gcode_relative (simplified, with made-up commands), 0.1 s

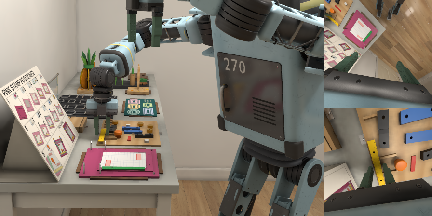R 350 -459 847, 0 0 -100, -87 49 0, 28. L 430 -43 1228, 0 0 -100, 0 100 0, 110. Base. Camera 978 879 1325, -54 -81 -25, -84 55 4

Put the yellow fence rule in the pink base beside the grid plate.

T1 G91 G1 X0.0 Y0.0 Z0.0 A0.0 B0.0 C0.0 S23.0
